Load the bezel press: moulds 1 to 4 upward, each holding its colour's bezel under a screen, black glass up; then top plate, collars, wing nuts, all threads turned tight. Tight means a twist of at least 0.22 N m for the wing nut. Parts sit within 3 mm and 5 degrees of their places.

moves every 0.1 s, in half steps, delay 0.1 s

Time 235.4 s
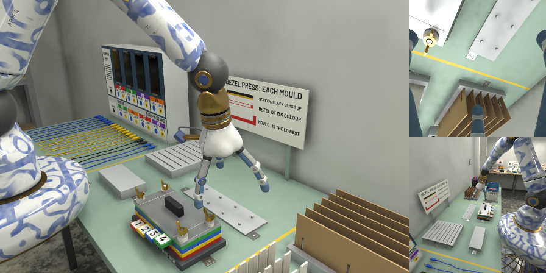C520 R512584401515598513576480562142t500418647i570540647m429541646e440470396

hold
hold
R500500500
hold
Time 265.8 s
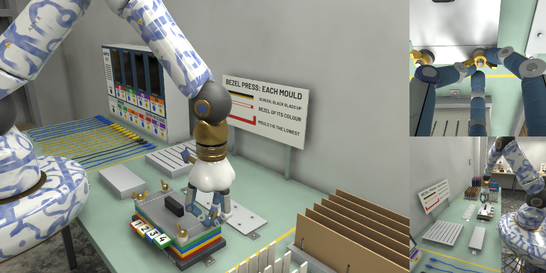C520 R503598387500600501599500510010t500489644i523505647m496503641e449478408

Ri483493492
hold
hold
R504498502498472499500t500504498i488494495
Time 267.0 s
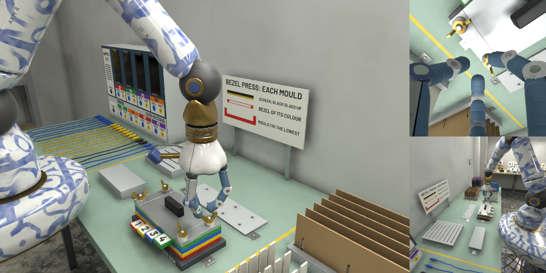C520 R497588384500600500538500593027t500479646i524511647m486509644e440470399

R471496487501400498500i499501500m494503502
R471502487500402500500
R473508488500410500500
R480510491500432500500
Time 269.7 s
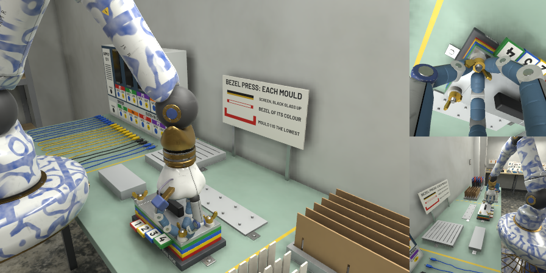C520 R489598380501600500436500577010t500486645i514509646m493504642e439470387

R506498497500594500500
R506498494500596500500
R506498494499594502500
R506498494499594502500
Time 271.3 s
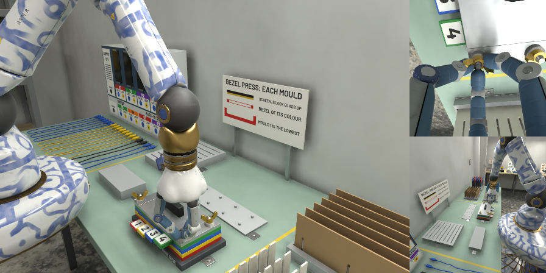C520 R489598376500600500600500504008t500486646i518505646m497502640e444474406

R504500502500486500500t500504498i490498497
R504500500500460500500t500499500i500499500
R502484508498448499500i502499500m499500500
R495456522498450499500t500499500i503500500m499501500
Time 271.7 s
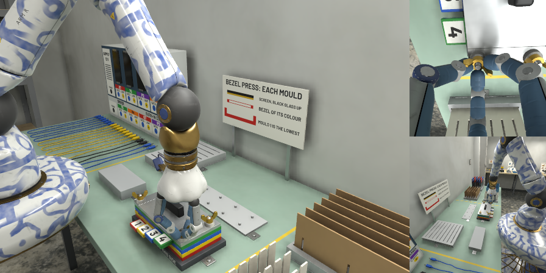C520 R489598377500600500598500518008t500485646i517506647m497502640e444473405

R485448549500440500500t500499499m497502500
R473466581502414501500t500498499i503502500
R468482599500396500500t500492500i506505500m488507504
R468488599500390500500i504505500m486508505
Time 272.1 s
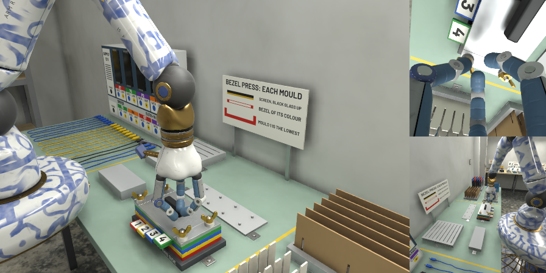C520 R487589386501600499579500562013t500483646i520507647m495503640e434467405

R471490598502390501500t500494501i502505500m487507505
R469492597501390503500i499503500m492505503
R469498597499390502500m495503502
R471506593500394500500t500499500
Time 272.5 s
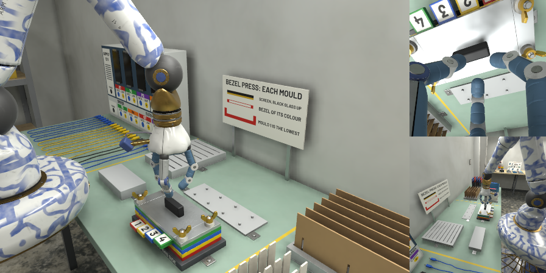C520 R480587408501600499507501600033t500475647i523512647m481511646e426463407

R475512577502412501500
R483510554502440501500
R491504529502466501500
R496500512m499500500
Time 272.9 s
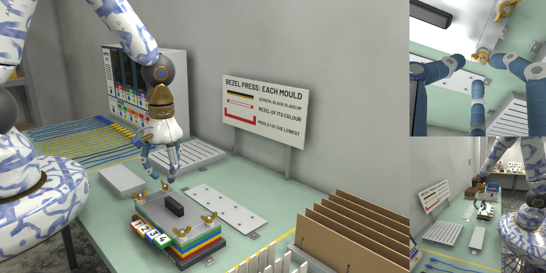C520 R475589425501600499445501584035t500474647i522513647m478513647e425463410

R499500502502498501500
hold
hold
R502524501500484500500
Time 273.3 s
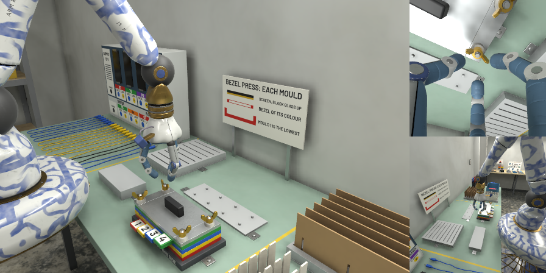C520 R474589426500600500440500580036t500474647i522513647m478513647e425463410

R502544501500472500500
R502542501500480500500
R498526499501492498500
R498512499
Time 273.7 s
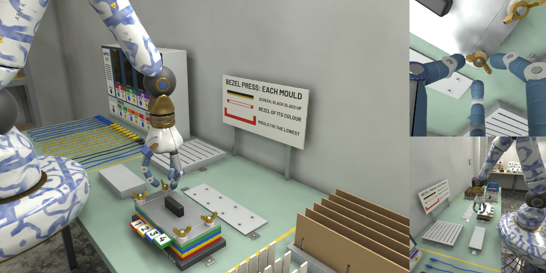C520 R474596426500600500430500572036t500474647i522513647m477513647e431466411

R500502500500500500500
R500500500
hold
hold
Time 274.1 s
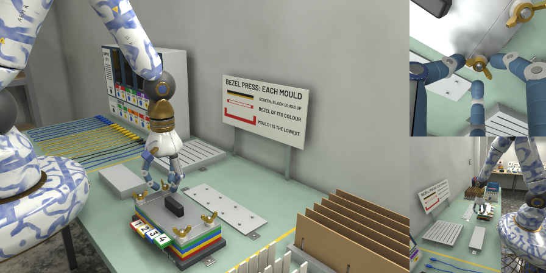C520 R474598426500600500430500571036t500474647i522513647m477513647e432467411

hold
Rt500506500i495497500m505497500
Rt500511500i490494500m510495500
Ri492495500m508495500
Rt500504499i494497498m506497498
Rt500504498i493496496m506496497
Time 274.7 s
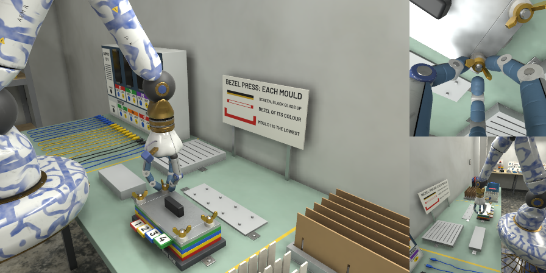C520 R474598426500600500430500571019t500483647i516509647m485509647e432467411

Rm505497497
R503500499500522500500t500506498i492495496m506497498
R505498498500560500500t500504498i494496497m502499499e493502521
R506498497500586500500
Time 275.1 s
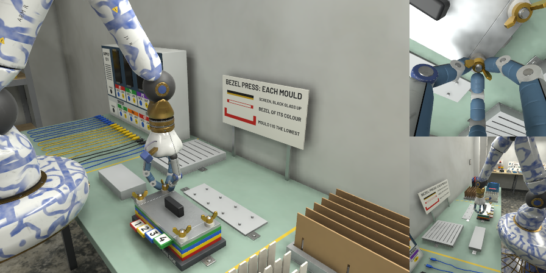C520 R474598426500600500434500575013t500485646i515509646m491505644e432467411

R506500497500594500500i493494497
R506500494500594500500t500505498i491494496m502499499
R506498494498594499500t500506498i489493495m503498498
R504498493498594499500i487493494m504497498
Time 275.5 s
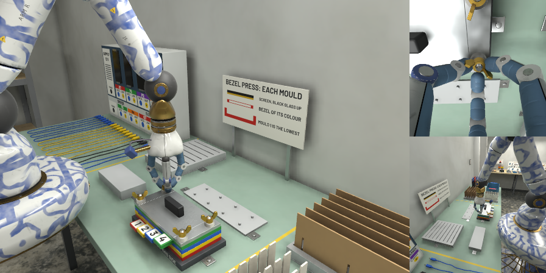C520 R475598425500600500495500600012t500485645i515509647m492505643e431467416

R504500493500596500500t500507497i486492493m504497498
R502500492500596500500t500509496i485493493m504498498
R502500492497596501500i485493492
R499502493497594501500i484494492
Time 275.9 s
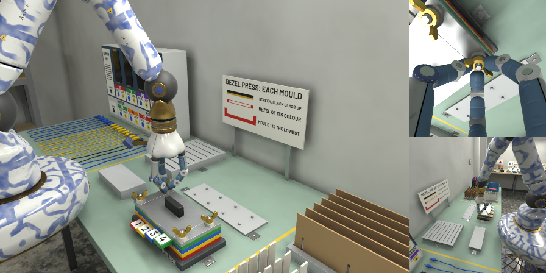C520 R475598424500600500561500579008t500485646i516508647m496502641e429468421

R499500493498594499500e490506531
R498502495498586499500
R497502496498566499500i482496492m501500500
R500502496500542500500t500508496i481498492m501499499
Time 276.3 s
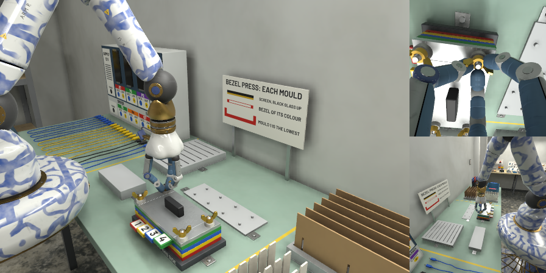C520 R475598423500600500597500523008t500486646i518505646m497502641e427469426

R501502498500520500500
Rt500506497i478501492m501499499
hold
hold
